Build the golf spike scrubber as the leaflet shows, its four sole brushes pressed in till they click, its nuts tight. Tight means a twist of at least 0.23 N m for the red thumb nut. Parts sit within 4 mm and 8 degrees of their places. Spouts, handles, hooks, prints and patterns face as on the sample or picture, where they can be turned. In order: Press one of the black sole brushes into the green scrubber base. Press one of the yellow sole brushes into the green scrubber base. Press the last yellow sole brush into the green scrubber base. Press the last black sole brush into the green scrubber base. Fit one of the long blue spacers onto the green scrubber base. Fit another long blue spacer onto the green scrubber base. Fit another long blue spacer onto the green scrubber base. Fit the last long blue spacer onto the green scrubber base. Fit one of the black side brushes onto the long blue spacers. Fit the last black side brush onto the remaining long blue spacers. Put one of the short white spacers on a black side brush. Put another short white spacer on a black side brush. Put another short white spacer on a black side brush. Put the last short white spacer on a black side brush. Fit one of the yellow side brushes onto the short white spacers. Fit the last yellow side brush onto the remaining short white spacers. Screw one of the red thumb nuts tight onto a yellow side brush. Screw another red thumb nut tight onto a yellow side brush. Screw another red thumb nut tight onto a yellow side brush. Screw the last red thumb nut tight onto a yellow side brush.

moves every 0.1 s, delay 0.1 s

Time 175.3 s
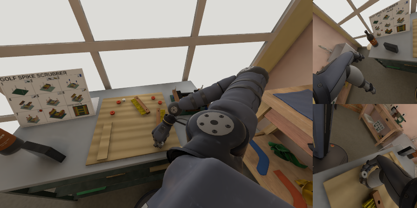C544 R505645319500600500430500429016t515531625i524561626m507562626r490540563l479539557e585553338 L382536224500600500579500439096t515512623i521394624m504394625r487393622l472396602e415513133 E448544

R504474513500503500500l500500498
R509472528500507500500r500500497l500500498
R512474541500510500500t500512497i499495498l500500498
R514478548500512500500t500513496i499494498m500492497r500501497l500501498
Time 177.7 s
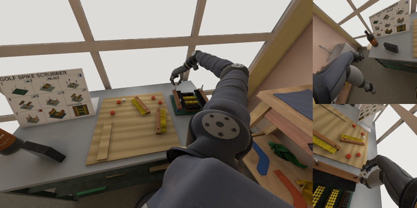C544 R534613421500600500400500508015t515531625i524560625m506561626r490543556l478542551e575555347 L382536224500600500579500439096t515512623i521394624m504394625r487393622l472396602e415513133 E448544

hold
hold
R500502500
R500505500
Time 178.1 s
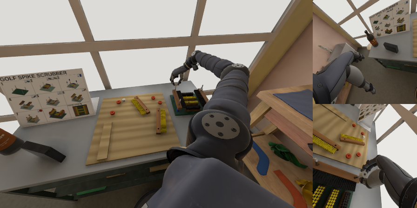C544 R534613421500600500400500508015t515531625i524560625m506561626r490543556l478542551e575555347 L382536224500600500579500439096t515512623i521394624m504394625r487393622l472396602e415513133 E448544

R500506500
R500506500
R500507500
R500506500
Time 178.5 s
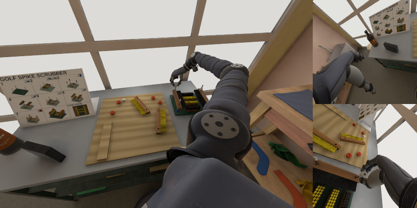C544 R534615421500600500400500508015t515531625i524560625m506561626r490543556l478542551e574555347 L382536224500600500579500439096t515512623i521394624m504394625r487393622l472396602e415513133 E448544

R500504500
hold
hold
hold
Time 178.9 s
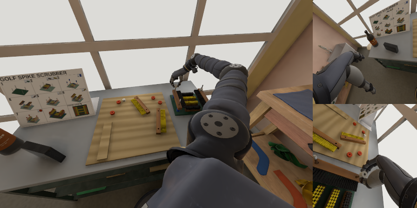C544 R534617421500600500400500508015t515531625i524560625m506561626r490543556l478542551e574555347 L382536224500600500579500439096t515512623i521394624m504394625r487393622l472396602e415513133 E448544

hold
R500506499
R500514499
R500521500
R500524500
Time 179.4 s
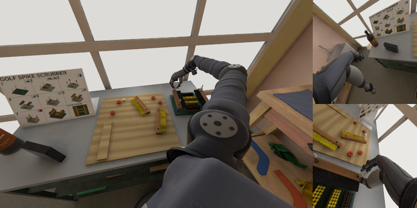C544 R534621421500600500400500508015t515531625i524560625m506561626r490543556l478542551e574556347 L382536224500600500579500439096t515512623i521394624m504394625r487393622l472396602e415513133 E448544

R500520500
R500514500
R500507500
hold
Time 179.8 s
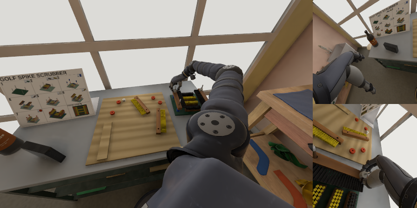C544 R534628421500600500400500508015t515531625i524560625m506561626r490543556l478542551e571557349 L382536224500600500579500439096t515512623i521394624m504394625r487393622l472396602e415513133 E448544

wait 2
Rt500511497i499496499m500494498
R500500500t500504499i500499499m500498499
R500499500t500499500i500501500m500501500
R500497500t500498500i500502500m500502500
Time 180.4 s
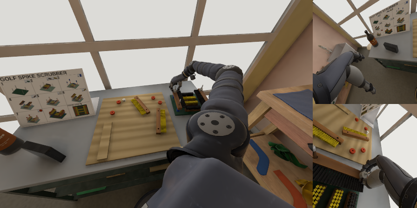C544 R534628421500600500400500508016t515530625i524561625m506562626r490543556l478542551e571557349 L382536224500600500579500439096t515512623i521394624m504394625r487393622l472396602e415513133 E448544

R501487500t500497500i500503500m500503500
R500475500t500496500i500504500m500504500
R497463499t500495500i500507501m500506500r500498504l501498502
R492457498500501500500i500505500r500499503l501498505
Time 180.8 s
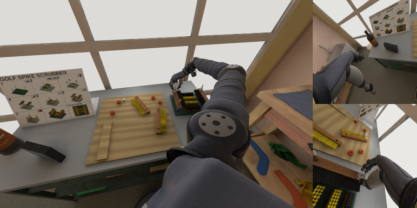C544 R534621421500600500400500508024t515526625i524565625m506566626r490543556l478542551e573556348 L382536224500600500579500439096t515512623i521394624m504394625r487393622l472396602e415513133 E448544

R476469498500504500500t500499500i500503500r500498506l500499504
R458488497500506500500r500499504l500499502
R449502496499507500500i500501500r500500504l500500502
R448510495499507500500r500500502
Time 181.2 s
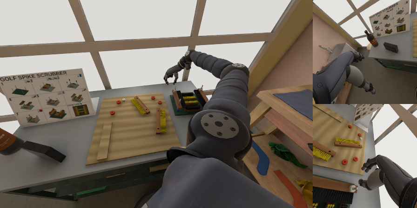C544 R521610420500600500401500514030t515524625i524569625m506570626r490541562l478539556e574555347 L382536224500600500579500439096t515512623i521394624m504394625r487393622l472396602e415513133 E448544

R448513495500507501500r500500502l500500502
R449513495501508501500r500500502e486501509
R450513494500508500500r500500502l500500502e482499510 Le499500499
R449513494500507500500r500499501l501500502
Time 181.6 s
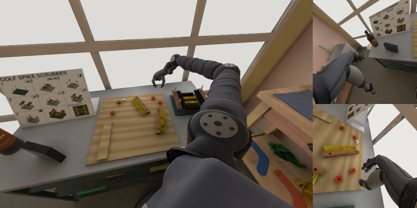C544 R499617417500600500403500526030t515524625i524569625m506570626r490541565l478539558e569557350 L382537224500600500579500439096t515512623i521394624m504394625r487393622l472396602e415513133 E448544

R449513495501507500500r500499501
R449514495500508500500
R449514495500508501500
R450513495501507501500e467501512
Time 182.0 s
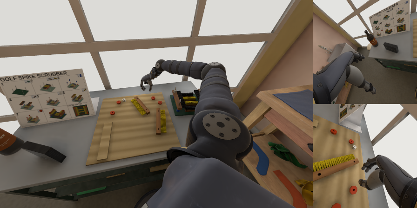C544 R476622415500600499407501536030t515524625i524569625m506570626r490540566l479539560e558557356 L382537224500600500579500439096t515512623i521394624m504394625r487393622l472396602e415513133 E448544

R450513495501507500500
R449512496500508500500
R449513495500508500500
R450513495500507500500
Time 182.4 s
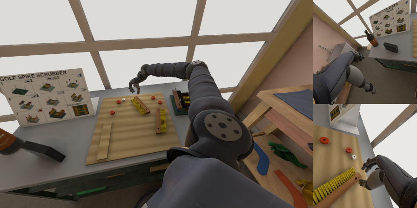C544 R454628413500600500412500547030t515524625i524569625m506570626r490540566l479539560e542557360 L382536224500600500579500439096t515512623i521394624m504394625r487393622l472396602e415513133 E448544

R451514495500507500500
R454514495501507500500
R467515497501505500500
R483516498
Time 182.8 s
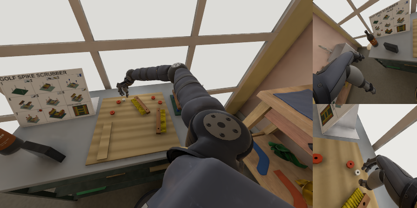C544 R433634411500600500417501555030t515524625i524569625m506570626r490540566l479539560e522560361 L382536224500600500579500439096t515512623i521394624m504394625r487393622l472396602e415513133 E448544

R495511500500501501500
hold
hold
R501500499
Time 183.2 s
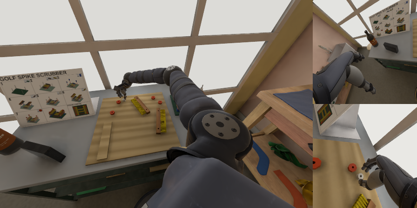C544 R431637411500600500417500556030t515524625i524569625m506570626r490540566l479539560e516563360 L382536224500600500579500439096t515512623i521394624m504394625r487393622l472396602e415513133 E448544

hold
R500500500
R500501501
R501507501e497500499
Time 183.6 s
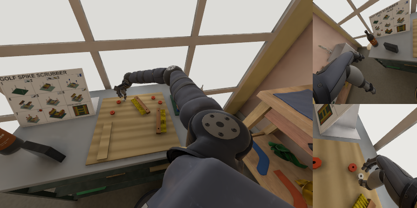C544 R431637411500600500417500556030t515524625i524569625m506570626r490540566l479539560e517563360 L382536224500600500579500439096t515512623i521394624m504394625r487393622l472396602e415513133 E448544

R501514501
R500516501
R499515500
R500509500
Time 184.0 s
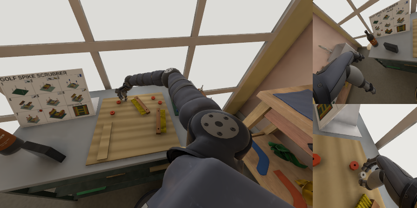C544 R431644411500600500417500556030t515524625i524569625m506570626r490540566l479539560e515565359 L382536224500600500579500439096t515512623i521394624m504394625r487393622l472396602e415513133 E448544

hold
Rm501500499
hold
R500500500t500506500i500496500m500495500
Ri500495500
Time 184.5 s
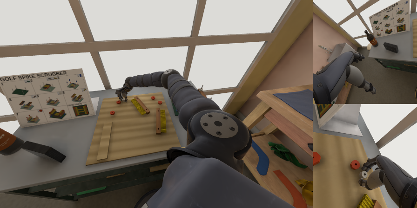C544 R431645411500600500417500556030t515524625i524569625m507569625r490540566l479539560e514567359 L382536224500600500579500439096t515512623i521394624m504394625r487393622l472396602e415513133 E448544

Rt500507499i500495500m500495500
Rt500506500i500495500m500495500
Rt500505500i500495500m500495500
Rt500499500i500495500m500500499
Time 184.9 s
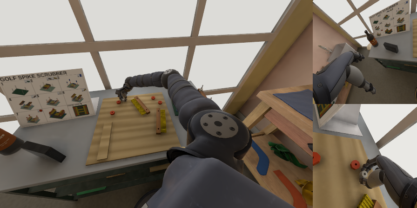C544 R431645411500600500417500556018t515531625i524563625m506564626r490540566l479539560e514567359 L382536224500600500579500439096t515512623i521394624m504394625r487393622l472396602e415513133 E448544

Rt500504499i499499500m500498499
Rt501510497i499498499m500496498r500500499l500500499
Rt501515496i499496498m500493498r500500497l500500497
Rt501511497m500494498
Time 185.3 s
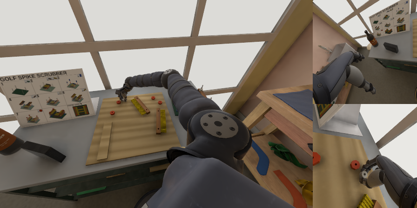C544 R431645411500600500417500556016t515531625i524562626m506563625r490540566l479539559e514567359 L382536224500600500579500439096t515512623i521394624m504394625r487393622l472396602e415513133 E448544

R500498500r500500497l501500497
R501489500r500500497
R504478499500499500500t501511497r500500497l501501498
R516471496500495500500
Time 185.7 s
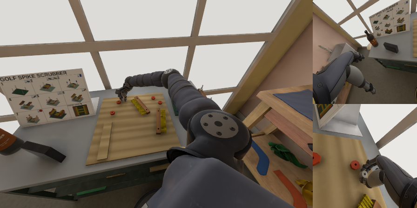C544 R431643411500600500417500556015t515532625i524561625m507563625r490540562l479539556e515566359 L382536224500600500579500439096t515512623i521394624m504394625r487393622l472396602e415513133 E448544

R531470491500491500500r500500497l500500498
R543476489500489500500t501512497m499493498l500500498e551486502
R548483488500487500500t501513496i499495498r500501497l500500498e552490498
R549487487500486500500t501514495i499494498m500493497l500501498e551494494
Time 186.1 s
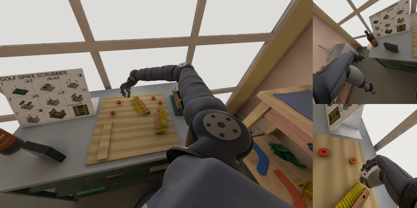C544 R443631408500600500412500547015t515532625i524561625m506563626r490540559l479540553e531559361 L382536224500600500579500439096t515512623i521394624m504394625r487393622l472396602e415513133 E448544

R549487486499485500500t501514496m500493497
R550488486499485500500r499501499l500501499
R550488487499486500500
R550487487499486499500
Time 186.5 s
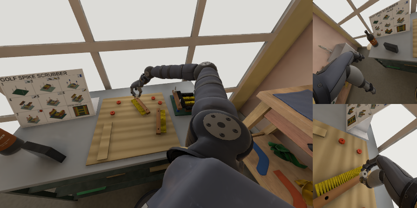C544 R464626403500600501404500527015t515532624i524562625m506563626r490541557l478541551e553558357 L382537224500600500579500439096t515512623i521394624m504394625r487393622l472396602e415513133 E448544

R550487487500485499500r500502499
R550487487500485500500
R549487487499486500500
R550487487499486500500
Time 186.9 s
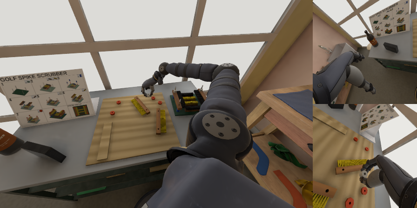C544 R486621397500600501400500506014t515533624i524562625m506562625r490543556l478541551e570556350 L382537224500600500579500439096t515512623i521394624m504394625r487393622l472396602e415513133 E448544

R550487487499486500500e528499479
R550487487499486500500e525501480
R549487487499485499500e523501480
R549487487500485499500e521500481
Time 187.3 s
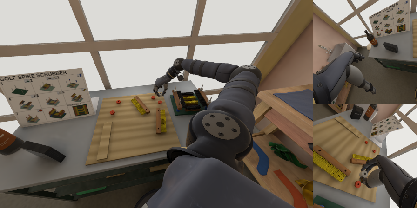C544 R507614391500600500401500486014t515533624i524562625m506562625r490543556l478541551e583554340 L382536224500600500579500439096t515512623i521394624m504394625r487393622l472396602e415513133 E448544

R550488487499486500500e520500480
R550489487499486500500e517500481
R547493488499487499500e514500484
R531505492499491499500e508500491
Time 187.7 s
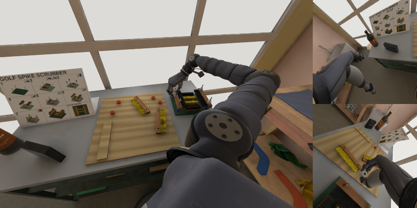C544 R529609386500600501406500465014t515533624i524562625m506562625r490543556l478541551e591554331 L382536224500600500579500439096t515512623i521394624m504394625r487393622l472396602e415513133 E448544

R514515497500495500500e503500497
R504512500e501500500
Re499500501
R500501500
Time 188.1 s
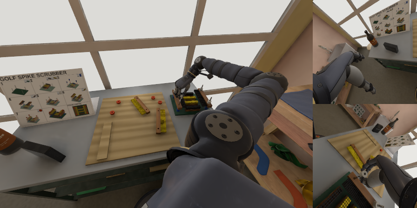C544 R537612383500600501410500457014t515533624i524562625m506562625r490543556l478541551e593554329 L382536224500600500579500439096t515512623i521394624m504394625r487393622l472396602e415513133 E448544

hold
hold
R502500500
R503500501
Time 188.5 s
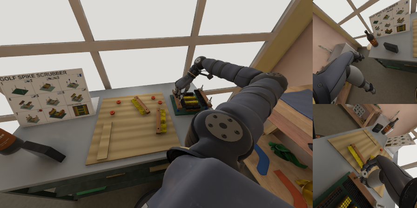C544 R537612384500600500410500457014t515533624i524562625m506562625r490543556l478541551e593554329 L382536224500600500579500439096t515512623i521394624m504394625r487393622l472396602e415513133 E448544

R502502501
R501505500
R500506499
R500506500
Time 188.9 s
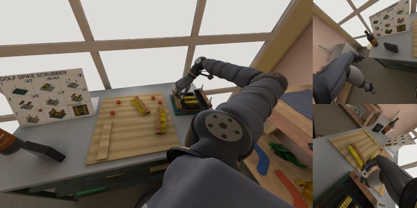C544 R538613384500600500410500457014t515533624i524562625m506562625r490543556l478541551e593554329 L382536224500600500579500439096t515512623i521394624m504394625r487393622l472396602e415513133 E448544

R500506500
R500506500
hold
R500502500
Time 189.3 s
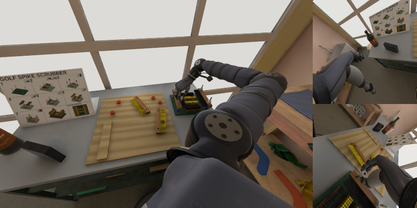C544 R538616384500600500410500457014t515533624i524562625m506562625r490543556l478541551e593554329 L382536224500600500579500439096t515512623i521394624m504394625r487393622l472396602e415513133 E448544

hold
hold
hold
hold
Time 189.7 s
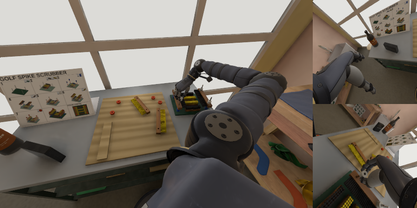C544 R538617384500600500410500457014t515533624i524562625m506562625r490543556l478541551e593554329 L382536224500600500579500439096t515512623i521394624m504394625r487393622l472396602e415513133 E448544

hold
hold
R500500499
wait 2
R501506499
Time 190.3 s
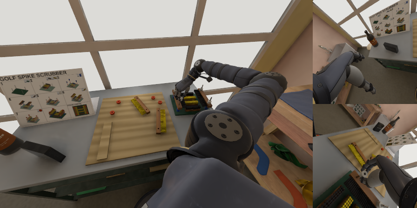C544 R538617384500600500410500457014t515533624i524562625m506562625r490543556l478541551e593554329 L382536224500600500579500439096t515512623i521394624m504394625r487393622l472396602e415513133 E448544

R501514499
R500521499
R500524499
R501522499
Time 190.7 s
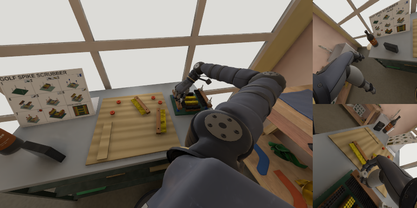C544 R538622384500600501410500457014t514533624i524561625m506562625r490543556l478541551e593554330 L382536224500600500579500439096t515512623i521394624m504394625r487393622l472396602e415513133 E448544

R501515499
R501507499
hold
hold
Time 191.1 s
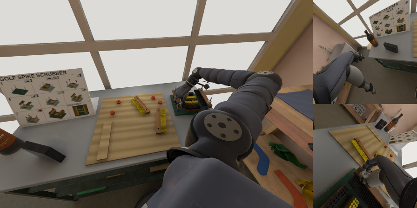C544 R538628383500600500410500457014t514533624i524561625m506562625r490543556l478541551e592555331 L382536224500600500579500439096t515512623i521394624m504394625r487393622l472396602e415513133 E448544

hold
Rt502510497i499495499m500495498
R500499499t501503499i500498499m500498499
Rt500499500i500501500m500501500
R500497499t500498500i500502500m500502500
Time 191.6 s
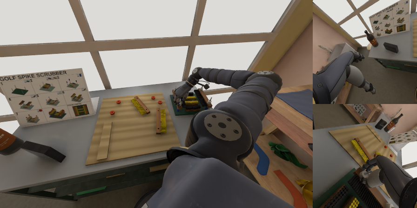C544 R538628383500600500410500457015t514532624i524561625m506563625r490543556l478541551e592555331 L382536224500600500579500439096t515512623i521394624m504394625r487393622l472396602e415513133 E448544

R500487499t500497500i500504500m500503500
R498476498500501500500t500496500i500505500m500504500
R493466495500503500500t501489500i500512500m500512500r500498504l500500503
R487460491499505500500t501482500i500519501m500518500r500499504l500499503e509500489
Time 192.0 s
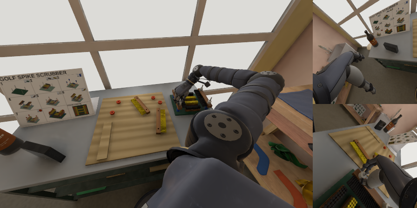C544 R538623383500600500410500457022t514528625i524565625m506566625r490543556l478541551e593554330 L382536224500600500579500439096t515512623i521394624m504394625r487393622l472396602e415513133 E448544

R476470483499509500500t501478500i499522501m500521500r500498507l501498506e509500488
R467486477500513500500i499514500r500500504l500499503e509500488
R464507475500514500500r500500503l500500503
R465522476500514500500r500500502l500500502
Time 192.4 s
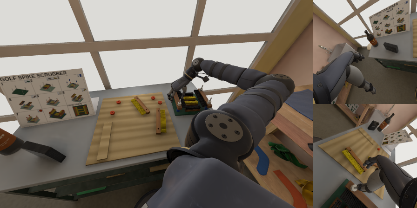C544 R528611376500600500405500469067t515506625i524589626m506589626r490541563l478540556e596554325 L382536224500600500579500439096t515512623i521394624m504394625r487393622l472396602e415513133 E448544

R468532478500513500500i500501500r500500502
R469535479500512501500
R470535479500512501500r500499501l501500501
R472534480500511501500r500499501
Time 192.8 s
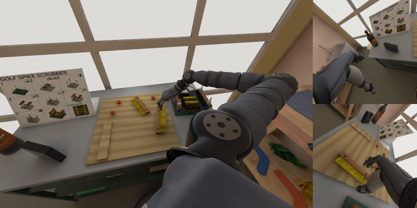C544 R514623366501600500401501489072t515503625i524590626m506590626r490541565l478540558e596553325 L382536224500600500579500439096t515512623i521394624m504394625r487393622l472396602e415513133 E448544

R481529486500508501500r500499501
R491523494500504500500
R498513498
hold
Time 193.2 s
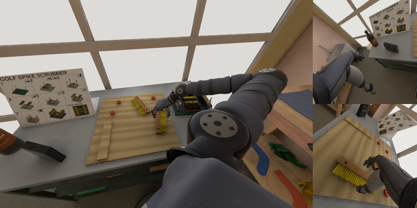C544 R505636360500600500400500501072t515503625i524590626m506590626r490540566l479540559e592552331 L382536224500600500579500439096t515512623i521394624m504394625r487393622l472396602e415513133 E448544

hold
hold
R500506501
R500511502
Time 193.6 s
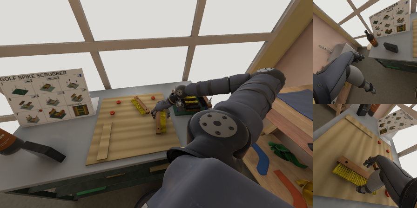C544 R505637360500600500400500501072t515503625i524590626m506590626r490540566l479540559e592552331 L382536224500600500579500439096t515512623i521394624m504394625r487393622l472396602e415513133 E448544

R500514501
R501514500
R500513500
R500511500
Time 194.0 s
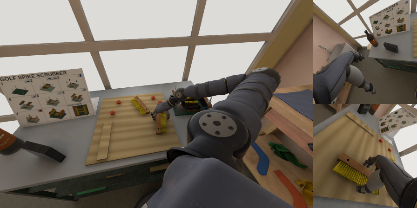C544 R505642361500600500400500501072t515503625i524590626m506590626r490540566l479540559e590552333 L382536224500600500579500439096t515512623i521394624m504394625r487393622l472396602e415513133 E448544

R500506500
R500502500
hold
Rm501500500
hold
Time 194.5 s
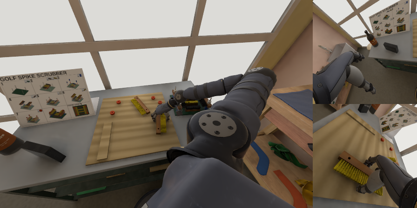C544 R505645361500600500400500501072t515503625i524590626m507590625r490540566l479540559e588553335 L382536224500600500579500439096t515512623i521394624m504394625r487393622l472396602e415513133 E448544

hold
R500501500
hold
R500501500m500501500
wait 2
Rt500504500i500496500m500495500
hold
Ri500496500
Rt500504500i500496500m500495501
Ri500496500m500495501
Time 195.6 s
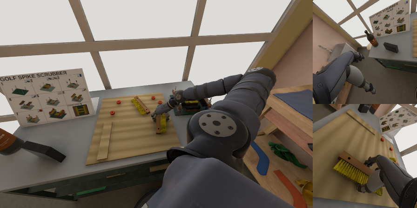C544 R505645361500600500400500501064t515507625i524586626m506586625r490540566l479540559e588553335 L382536224500600500579500439096t515512623i521394624m504394625r487393622l472396602e415513133 E448544

Rt500504500i500496500m500495500
Rt500499500i500501500m500495500
Rt500502500i500499500m500498500
Rt501510499i500496499m500496499r500501498l500500499
Rt501517499i499492500m500493499r500500497l500500497
R501495501t501517499i499492500m500491499r500500497
R501485501t501518498i499490499m499489498r500500497l501500498
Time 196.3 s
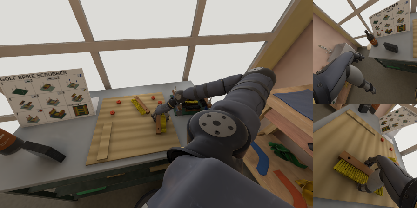C544 R505645361500600500400500501059t515510624i524584625m507584625r490540564l479540557e588553335 L382536224500600500579500439096t515512623i521394624m504394625r487393622l472396602e415513133 E448544

R504473505r500500497l501501498e512500487
R511463513500499500500m500490498r500500497l501501498
R517459519m500491499r500500497l500500498
R521461524500499500500i500491500r500501497l500500498
